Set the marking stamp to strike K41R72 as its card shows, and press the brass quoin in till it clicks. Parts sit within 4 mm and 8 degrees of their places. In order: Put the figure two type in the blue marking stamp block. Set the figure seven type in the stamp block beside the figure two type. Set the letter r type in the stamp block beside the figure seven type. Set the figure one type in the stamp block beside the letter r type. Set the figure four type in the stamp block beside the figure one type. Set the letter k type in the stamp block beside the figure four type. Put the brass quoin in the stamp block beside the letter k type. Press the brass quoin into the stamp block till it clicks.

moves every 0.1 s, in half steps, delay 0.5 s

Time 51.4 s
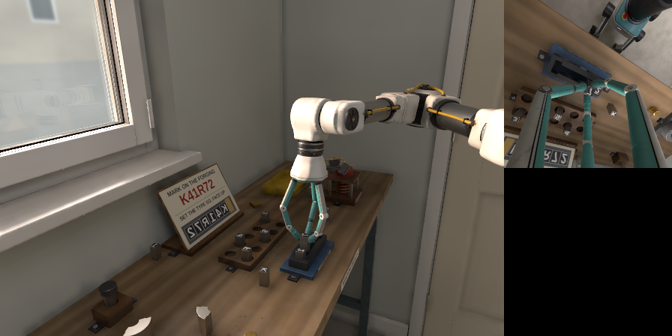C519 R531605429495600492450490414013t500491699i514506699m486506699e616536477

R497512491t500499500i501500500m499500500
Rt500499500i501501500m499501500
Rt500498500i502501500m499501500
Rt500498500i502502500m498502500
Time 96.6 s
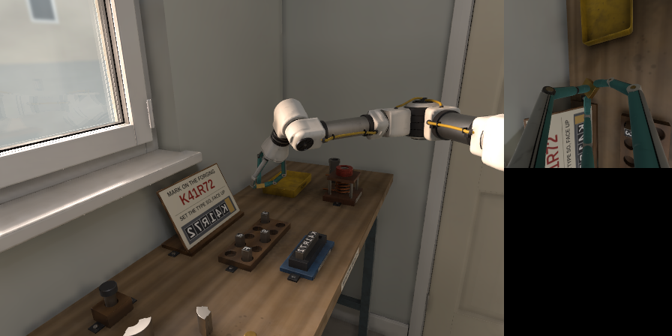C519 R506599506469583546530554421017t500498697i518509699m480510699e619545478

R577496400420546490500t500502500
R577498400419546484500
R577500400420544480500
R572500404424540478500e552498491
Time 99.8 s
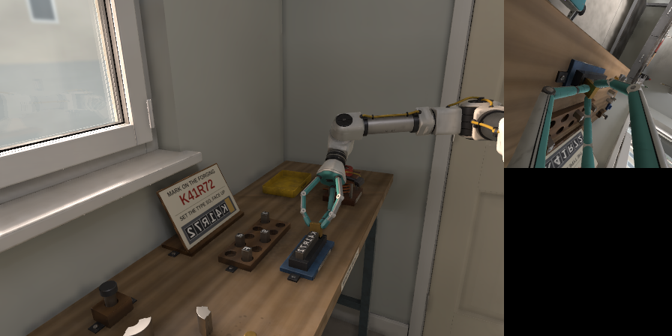C519 R543609450464561429459421453017t500498698i518510699m480511699e654546474

R500504486527498499500
R500504486523500501500t500505497i486492495m511492496
hold
Rt500504498
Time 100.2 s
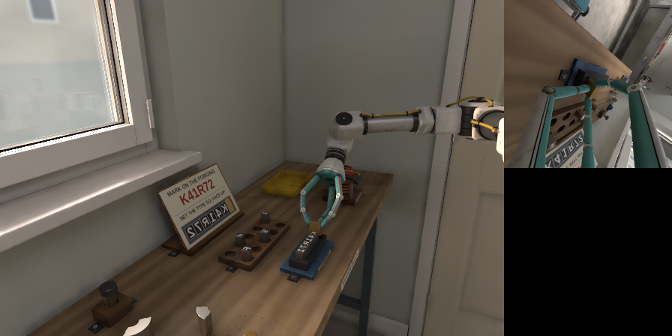C519 R543609451465564431460424450017t500498698i518510699m481512699e654546474

R499500497503500499500i485495496m513495497
Ri485496496m513496497
hold
hold
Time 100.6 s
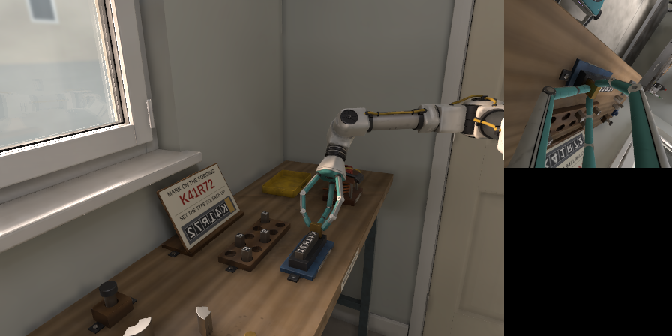C519 R543610450467573440460431440018t500499697i520511699m482513698e655545473

R501500496503500499500
R499502494505500496500t500503499m514496496
R497502491516500491500
R496500488527500485500
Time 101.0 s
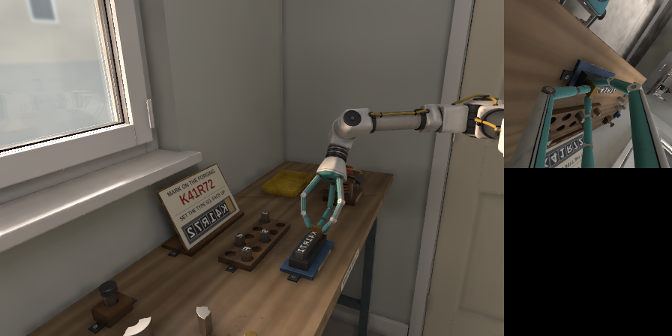C519 R543611449467575442459433438016t500499696i519509699m481511699e656545473

R494496487536500478500
R494492487543500476500
R494490487546500475500t500502500i484496496e451494513
R494490487547500474500m515496496e442492514
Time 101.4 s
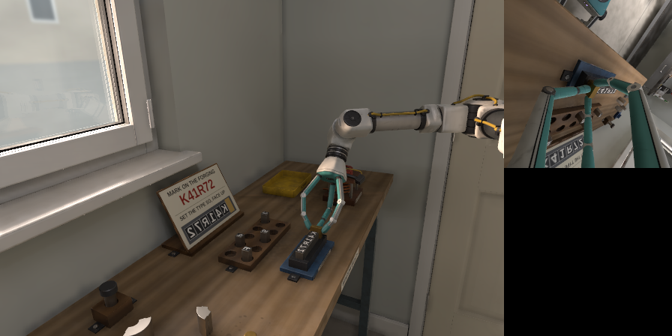C519 R542611449467575443459434437016t500500696i519509699m481511699e656545473

R494490487547500474500i484496495
R495492489546500475500m515497495
R495494489541500479500
R497496491531500482500i488497497m512497497
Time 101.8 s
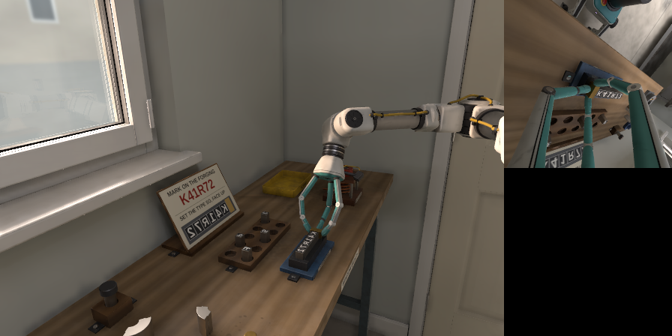C519 R542612449475586456453450427016t500500696i519509699m481511699e652545474

R497496493519500489500t500501500i496499499m504499499
Rt500499500i501500500m499500500
R501496498504500498500t500498500i501501500m499501500
Rt500497500i501501500m499501500
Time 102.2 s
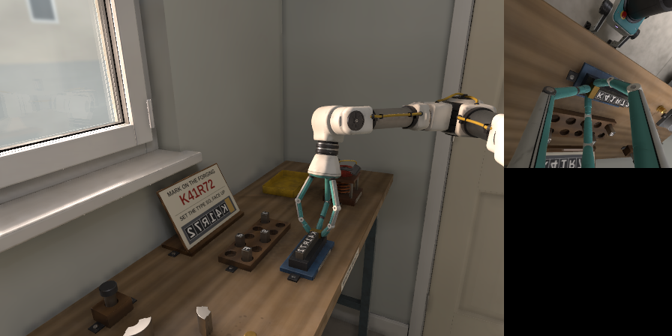C519 R542612449489597480448477418016t500500697i519509699m481511699e641544477

Rt500497500i502502500m498501500
Rt500492501i504503500m495503500
Rt500480502i508507500m490506501
Rt500480502i506505500m493505501
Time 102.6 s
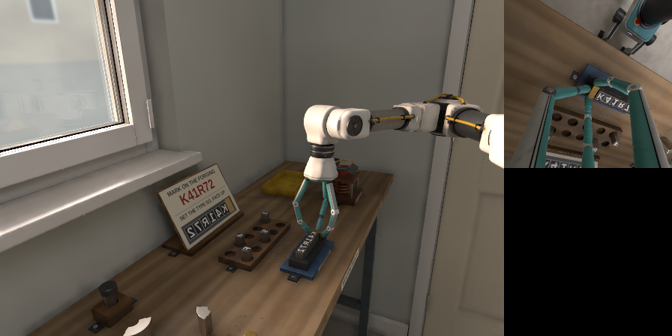C519 R542612449496600493447492416017t500499697i520509700m480511699e633544477

Rt500486501i502503500m497502500
R501498496t500494500i498500500m501499500
R499492494503500499500i496499500m503498500
R497486491504500498500t500499500i496498500m503498500
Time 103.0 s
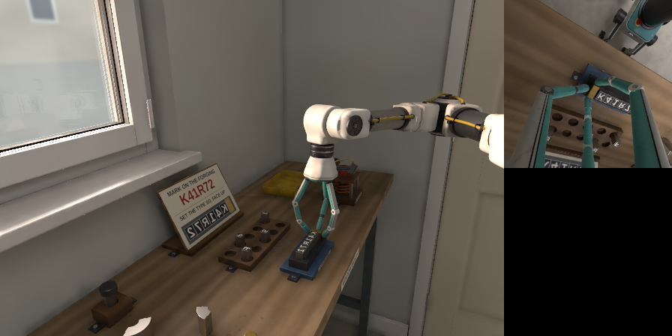C519 R542612449496600494447493416025t500495697i523511700m478513699e633543478

R494472487508500496500m504498500
R492464483511500495500
R493464486511500495500m502499500
R494470487508500496500
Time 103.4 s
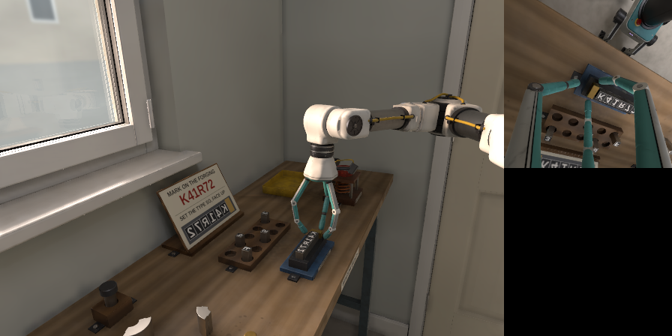C519 R542612449496600494447493416048t500474699i528516700m471517699e633543478

R497480491
hold
hold
hold
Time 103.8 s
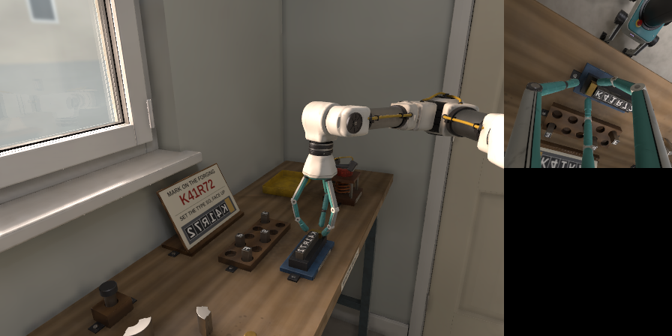C519 R542609448498600497447496416043t500473699i524514700m475514700e630543478

hold
Rt500506502i499499501m502499501
Rt500531504i500502507m499500507
Rt500563497i483495511m515491511
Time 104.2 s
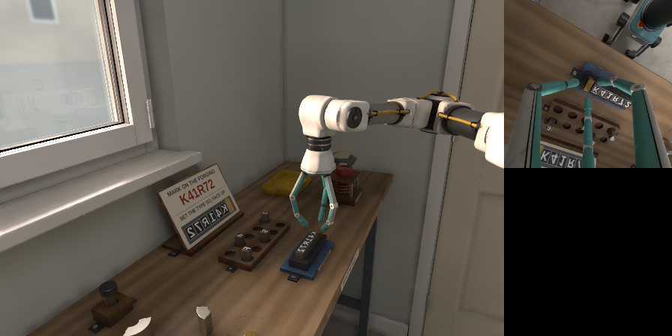C519 R541605447500600500447500415042t500473699i524514700m476514700e627541478

Rt500585479i474492510m522486510
Rt500572470i477492505m520487505
Rt500541477
Ri491498499m507496500
Rt500500501i493499498m504498499
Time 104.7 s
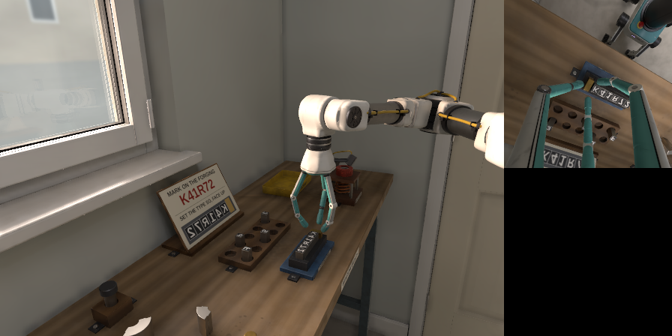C519 R541605447500600500447500415030t500493703i524515705m475514704e626541478

Rt500484511i493497489m509495489
Rt500454522i497496466m495504467
Rt500436521i503498442m486509445
Rt500445512i510501450m481513453
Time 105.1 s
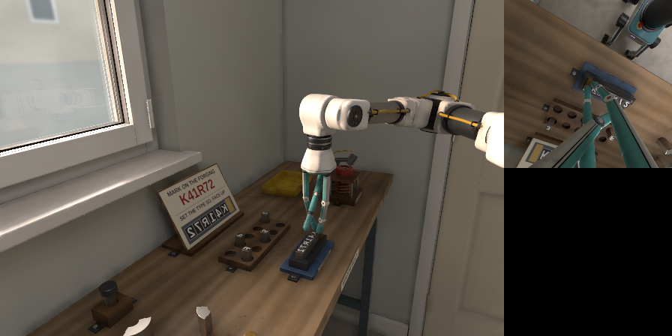C519 R541605446500600500447500415049t500576675i508509714m496501712e626541478

Rm488510475
Ri504504490m498505490
Rt500494501i503502494m497503494
Ri501501494m498502494
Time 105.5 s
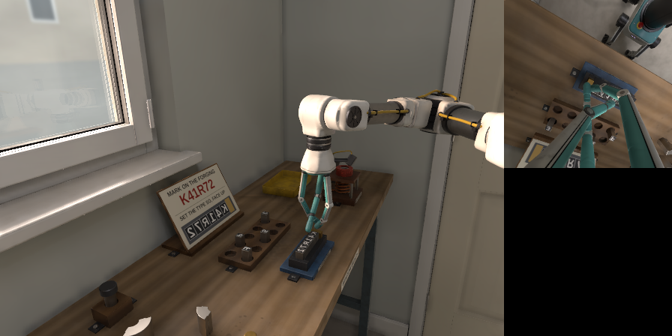C519 R541605447500600500447500415026t500546693i502506692m504495688e626541478

R501500496
R501506496t500499500
R501514496
R502520497
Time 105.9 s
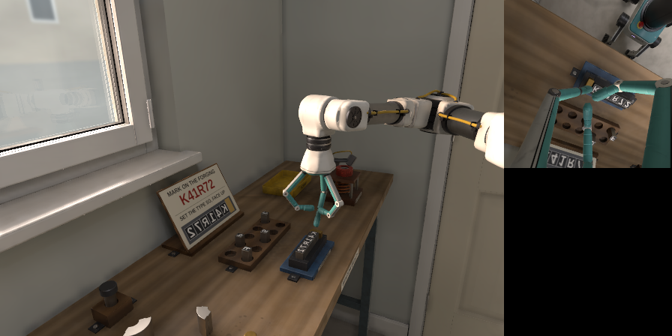C519 R541605447500600500447500415009t500503699i514508651m487506651e626541478

R502522497
R502520497
R502520497
R501524496
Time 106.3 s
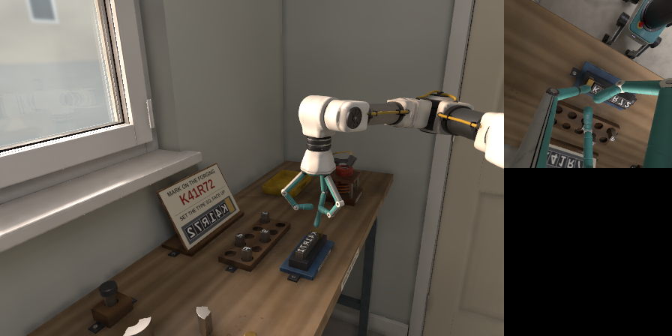C519 R541606447500600500447500415008t500500700i513508646m487508646e626541478

R501530496t500497502
R501536496
R499540494
R497542493
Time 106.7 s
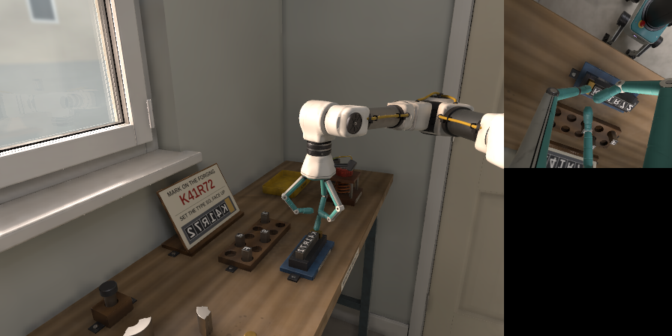C519 R541608447500600500447500415009t500502699i513508646m487508646e627543478

hold
R497540491t500495504
R497540491
Rt500493505
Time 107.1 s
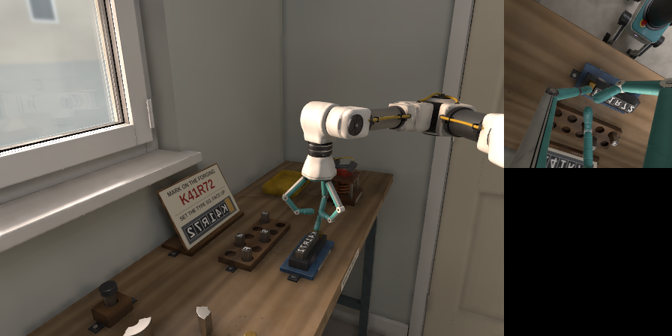C519 R541609447499600501446500416010t500504697i513508646m487508646e627543478

Rt500493506
Rt500492507
R497538491
R497528491e503500499
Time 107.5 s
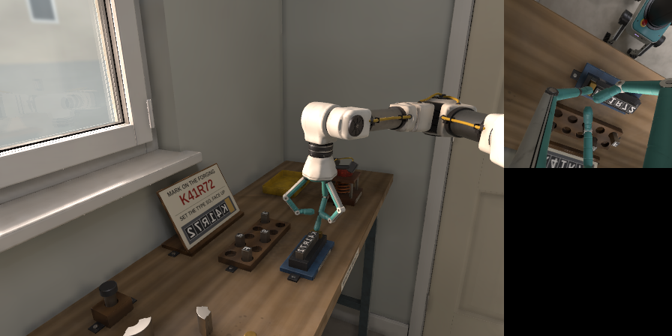C519 R542610448499600501446500416011t500505695i513508646m487508646e627544478

R497512491t500491506
R497484491t500491506
R497454491t500490506
R498420492
R498392489t500499500
R495386482t500504497
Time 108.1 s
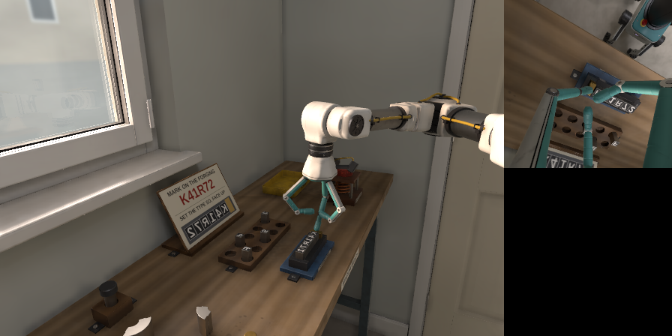C519 R542609447499600501447500416011t500505697i513508646m487508646e627543478

R493394478t500505497
R492416480
R495436482t500502499
R496462488
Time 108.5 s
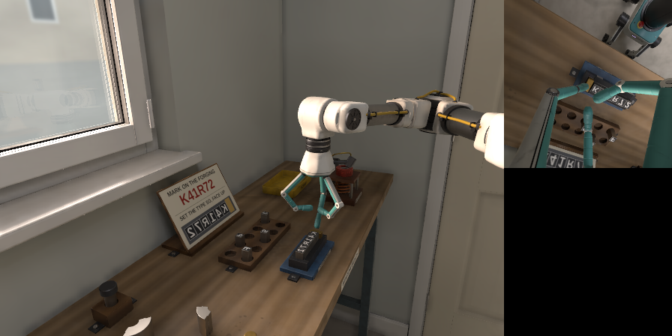C519 R541604446500600500447500415012t500495703i513508646m487508646e626541478

hold
hold
hold
hold
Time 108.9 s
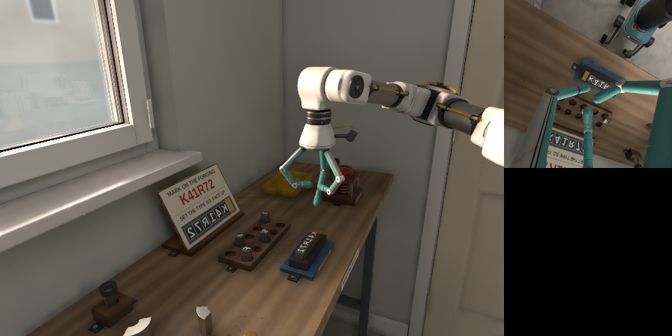C519 R540588444500600500447500415008t500499700i513508646m487508646e622535477

Rt500495501i502501505m498501505
Rt500472507i513507528m487507528
Rt500438507i539522548m461522548
Rt500427501i555532544m444532544
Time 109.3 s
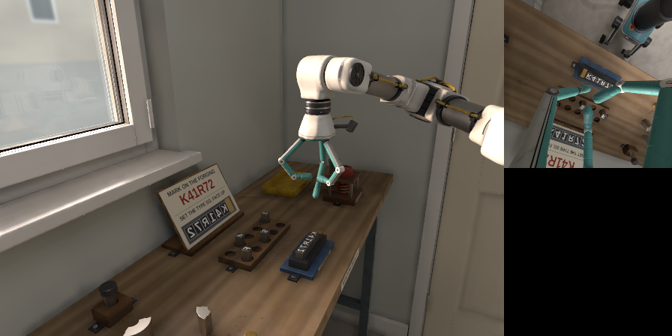C519 R539583443500600500447500416008t500500700i513508646m487508646e621533477

Rt500435492i547527523m453527523
Rt500464492m476514506
Ri514508500m487508500
hold
hold
